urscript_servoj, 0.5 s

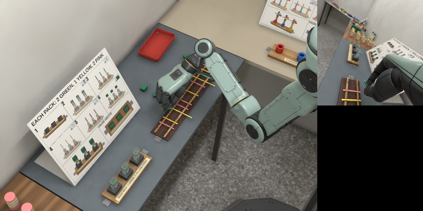R joints 29 13 101 53 -104 -68, 552 -61 97, 11 22 -97, 51 82 24, 0, tips 19 45 149, 22 65 150, 8 52 82, -13 50 74. Torso joints 676. Base. Camera 132 928 1449, 26 -57 -78, -90 -43 1
servoj([0.5067, 0.2336, 1.7608, 0.9289, -1.8102, -1.1886])
rq_move(255)
set_thumb([0.019, 0.045, 0.149])
set_index([0.022, 0.065, 0.150])
set_middle([0.008, 0.052, 0.082])
set_ring([-0.013, 0.050, 0.074])
set_torso([0.676])
set_base([0.000, 0.000, 0.0000])

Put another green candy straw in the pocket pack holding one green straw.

servoj([0.3043, 0.2996, 1.6882, 0.9300, -1.7698, -0.7056])
rq_move(254)
set_thumb([0.020, 0.048, 0.147])
set_index([0.023, 0.063, 0.149])
set_ring([-0.014, 0.049, 0.074])
set_base([0.000, 0.000, -0.0005])
